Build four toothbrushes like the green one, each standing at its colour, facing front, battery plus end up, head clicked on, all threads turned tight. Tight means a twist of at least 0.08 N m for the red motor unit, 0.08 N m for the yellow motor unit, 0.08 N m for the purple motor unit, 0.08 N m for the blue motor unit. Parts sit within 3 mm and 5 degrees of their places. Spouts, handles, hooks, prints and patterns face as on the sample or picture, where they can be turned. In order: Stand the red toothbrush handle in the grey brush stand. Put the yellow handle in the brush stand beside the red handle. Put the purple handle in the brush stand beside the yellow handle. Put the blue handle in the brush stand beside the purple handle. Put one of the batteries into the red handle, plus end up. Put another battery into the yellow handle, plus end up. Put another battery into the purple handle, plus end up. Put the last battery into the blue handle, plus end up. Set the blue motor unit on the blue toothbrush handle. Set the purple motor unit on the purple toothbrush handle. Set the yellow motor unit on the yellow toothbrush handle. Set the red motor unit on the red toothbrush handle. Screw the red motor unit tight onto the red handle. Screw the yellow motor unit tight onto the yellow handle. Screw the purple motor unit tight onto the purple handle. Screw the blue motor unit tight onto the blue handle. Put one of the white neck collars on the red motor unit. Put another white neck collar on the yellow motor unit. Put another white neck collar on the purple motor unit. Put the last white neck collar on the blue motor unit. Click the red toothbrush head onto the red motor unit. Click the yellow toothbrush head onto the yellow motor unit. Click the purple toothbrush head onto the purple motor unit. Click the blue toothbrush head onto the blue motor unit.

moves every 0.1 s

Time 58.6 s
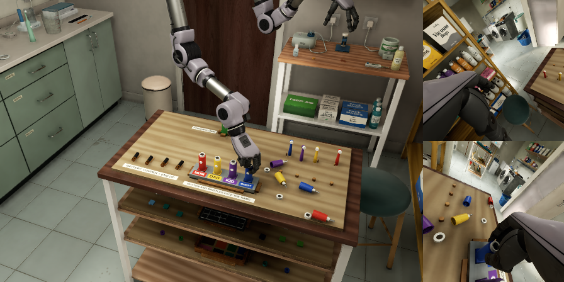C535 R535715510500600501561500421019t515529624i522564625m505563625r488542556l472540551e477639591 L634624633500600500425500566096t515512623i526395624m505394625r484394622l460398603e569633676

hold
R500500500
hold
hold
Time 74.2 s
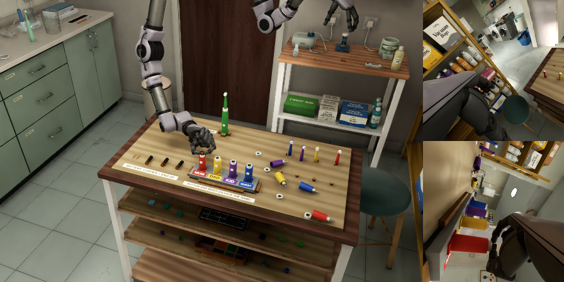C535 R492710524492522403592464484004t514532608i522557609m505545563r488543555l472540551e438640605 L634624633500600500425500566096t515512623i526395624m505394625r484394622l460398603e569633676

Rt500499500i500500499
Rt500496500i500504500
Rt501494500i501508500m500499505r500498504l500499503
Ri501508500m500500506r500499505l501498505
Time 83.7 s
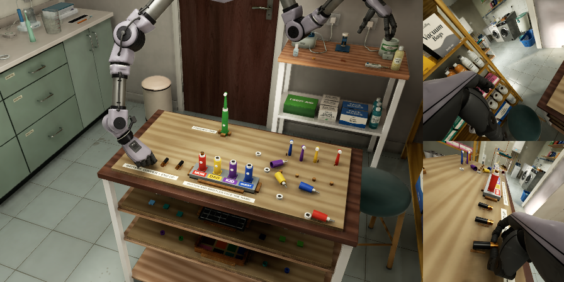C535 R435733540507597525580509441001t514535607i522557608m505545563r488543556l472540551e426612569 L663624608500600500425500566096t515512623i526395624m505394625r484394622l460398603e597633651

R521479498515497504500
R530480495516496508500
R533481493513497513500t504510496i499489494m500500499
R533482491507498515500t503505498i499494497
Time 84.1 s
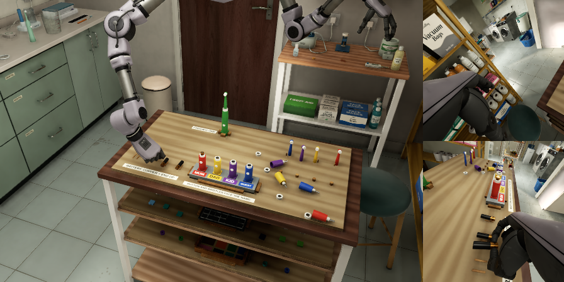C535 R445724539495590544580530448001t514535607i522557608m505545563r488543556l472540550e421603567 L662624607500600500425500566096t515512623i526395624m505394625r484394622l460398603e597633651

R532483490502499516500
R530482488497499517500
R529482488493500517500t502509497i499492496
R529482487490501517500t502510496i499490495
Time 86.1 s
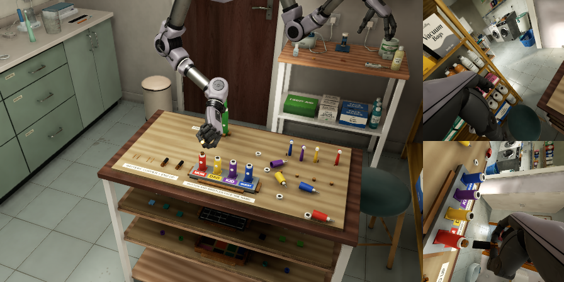C535 R491697521434565463552504414001t515535607i522556609m505545562r488543556l472540550e457636613 L663624608500600500425500566096t515512623i526395624m505394625r484394622l460398603e597633651

R519495498481494504500
R518497498482493504500
R518500498482492503500
R517503498482492503500
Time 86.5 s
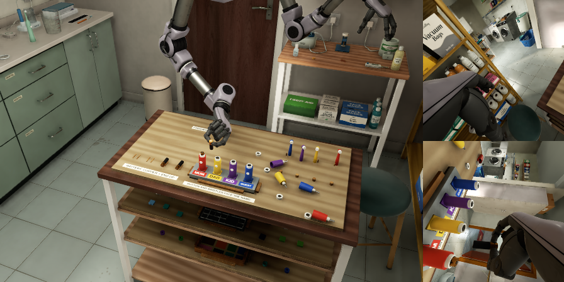C535 R499695519435549442559485421001t515535607i522556609m505545562r488543556l472540550e462637613 L663624608500600500425500566096t515512623i526395624m505394625r484394622l460398603e597633651

R515507500482491503500
R511509501484491503500
R507510501486491503500
R503508500490493502500
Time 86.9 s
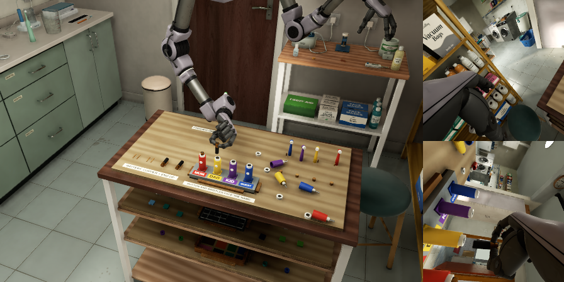C535 R504697519441530425569471434001t515535607i522556609m505545562r488543556l472540550e464639609 L663624608500600500425500566096t515512623i526395624m505394625r484394622l460398603e597633651

R500505499495496501500
hold
R500500500500500500500i499485490
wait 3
Rt504513494i499487492
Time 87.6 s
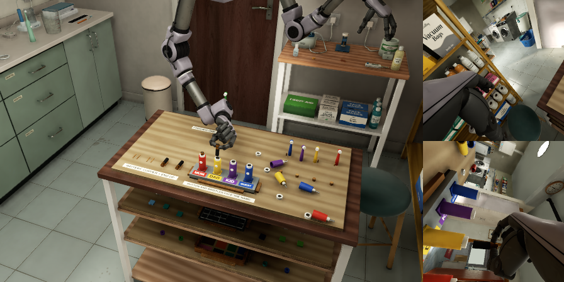C535 R505698519444526422572469438001t515535607i522556609m505545562r488543556l472540550e464639607 L663624607500600500425500566096t515512623i526395624m505394625r484394622l460398603e597633651

Rt504508497i500492495
Rt504506498i500493496
Rt503506498
hold
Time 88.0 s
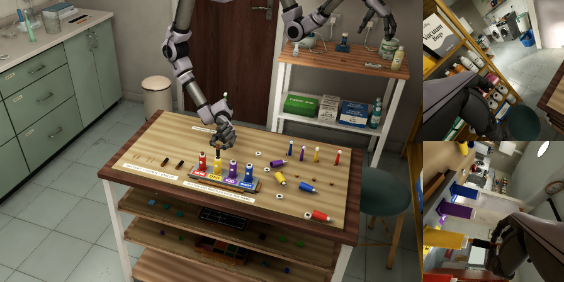C535 R505699519444526422572469438003t517533608i522557609m505545562r488543556l472540550e464639607 L663624607500600500425500566096t515512623i526395624m505394625r484394622l460398603e597633651

hold
R500502500500500502500
R500504499501500505500
R501506499501500505500
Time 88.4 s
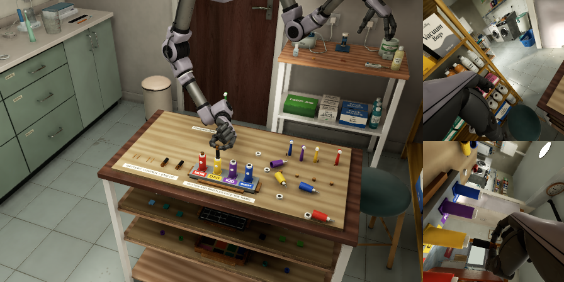C535 R505699519443525422573471438003t516533609i522556609m505545562r488543556l472540550e465640607 L663624608500600500425500566096t515512623i526395624m505394625r484394622l460398603e597633651

R501506499501500503500
R500506500
R500506500
R500507500
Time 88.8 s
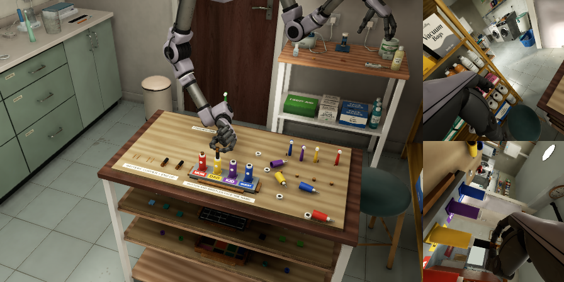C535 R505702518442524422574474437003t516533609i522556609m505545562r488543556l472540550e466640606 L663624607500600500425500566096t515512623i526395624m505394625r484394622l460398603e597633651

R500506500
R500506500
R500506500
R500506500
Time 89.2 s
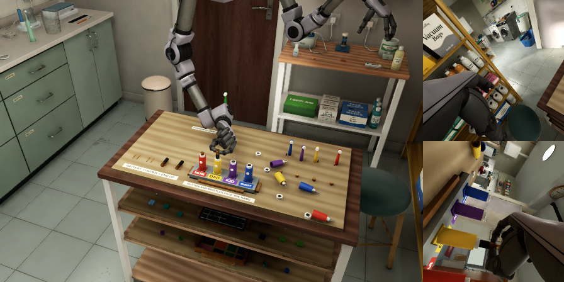C535 R505704518442524422574474438003t516533609i522556609m505545562r488543556l472540550e468641604 L663624607500600500425500566096t515512623i526395624m505394625r484394622l460398603e597633651

R500506500
R500506500
R500506500
R500506500
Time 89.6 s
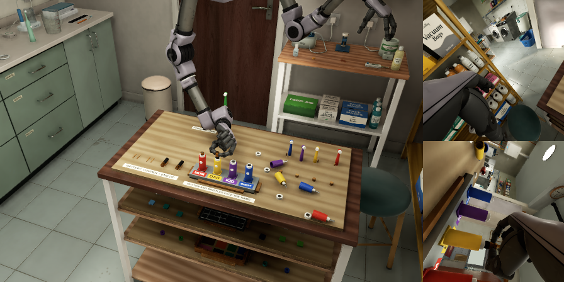C535 R505707518442524422574474438003t516533609i522556609m505545562r488543556l472540550e469641603 L663624607500600500425500566096t515512623i526395624m505394625r484394622l460398603e597633651

R500506500
R500506500
R500506500t501508497i500494497
R500506500
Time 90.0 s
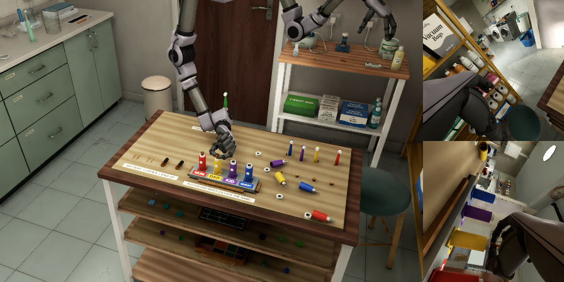C535 R505709518442524422574474438003t516533609i522556609m505545562r488543556l472540550e471642602 L663624607500600500425500566096t515512623i526395624m505394625r484394622l460398603e597633651

R500505500
R500504500
R500500501t502509496i500492496
hold
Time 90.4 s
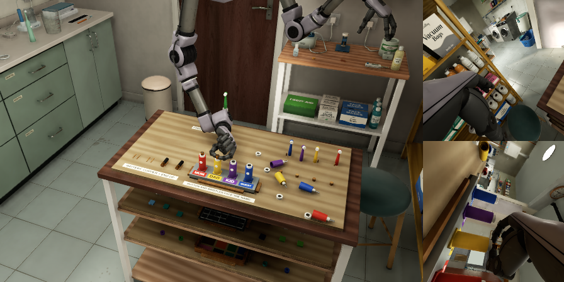C535 R505710518442524422573473438003t515534608i522556609m505545562r488543556l472540550e472642601 L662624607500600500425500566096t515512623i526395624m505394625r484394622l460398603e597633651

hold
hold
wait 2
Rt501506498i500495498
R499499500t500501500i500499500
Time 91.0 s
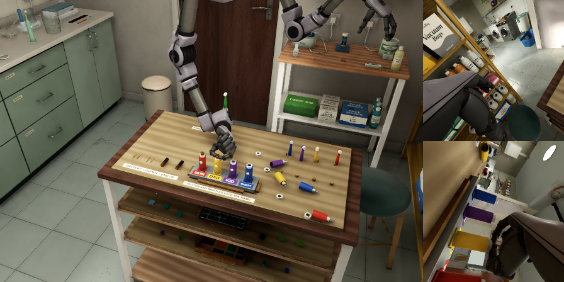C535 R505710519442524422574474438003t516534608i522557609m505545562r488543556l472540550e471642601 L663624607500600500425500566096t515512623i526395624m505394625r484394622l460398603e597633651

Rt500499500i500501500
hold
Rt500499499i500501499
hold
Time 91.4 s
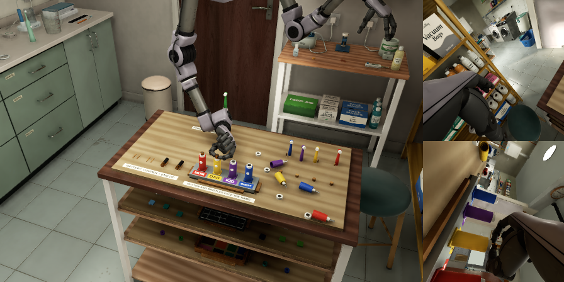C535 R505710519442524422574474438005t515532609i522558609m505545562r488543556l472540550e471642602 L663624607500600500425500566096t515512623i526395624m505394625r484394622l460398603e597633651

Rt500496500i500504500
Rt500495500i500507500m500499505r500498504l500499504
Rt500496500m500499506r500499505l501497505
Rt500499500i500503501m500500506r500499505l501498506
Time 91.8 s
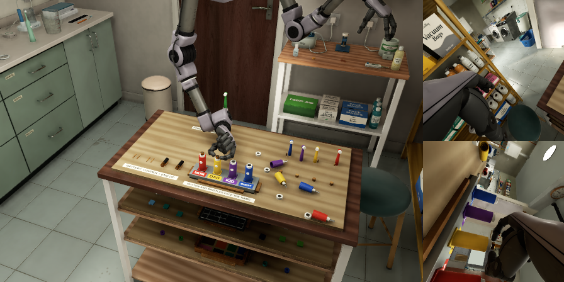C535 R505710519442524422574474438012t515527608i522564609m505544566r488542559l473539554e471642602 L663624607500600500425500566096t515512623i526395624m505394625r484394622l460398603e597633651

R501500500m500500506r500499505l500499505
Rm500499505r500499505
Rm500499504r500499504l500500502
hold
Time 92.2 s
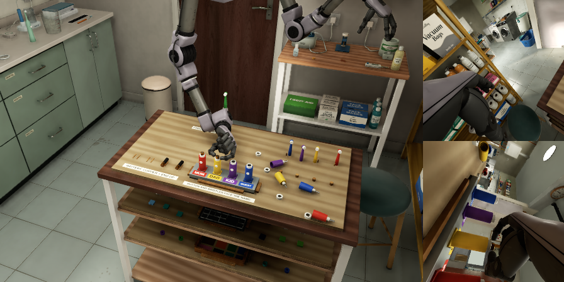C535 R505710518442524422574474438012t515527608i523565610m505543573r489541565l473538559e471642602 L663624607500600500425500566096t515512623i526395624m505394625r484394622l460398603e597633651

hold
R500490500m500500501
R498481498501499499500
R489480493505496496500
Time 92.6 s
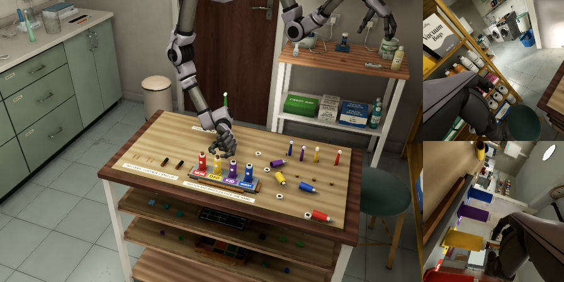C535 R505706518443525422574474438012t515527608i523565610m505543574r489540566l473537559e468641604 L663624608500600500425500566096t515512623i526395624m505394625r484394622l460398603e597633651

R480485487509492492500
R475488485512491491500
R475490485514492492500
R478492487516493493500
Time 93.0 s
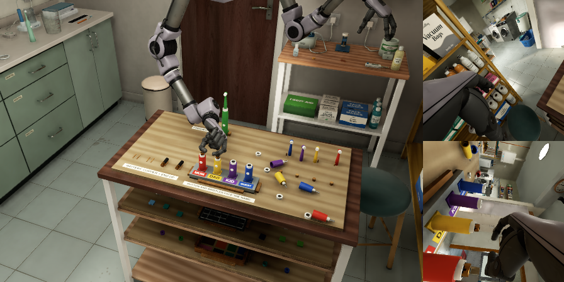C535 R496701513455544422577475441012t515527608i523565610m505543574r489540566l473537559e450634603 L662624607500600500425500566096t515512623i526395624m505394625r484394622l460398603e597633651

R481494487516493495500
R482496487517494496500
R484498488518494497500
R486501489518494497500
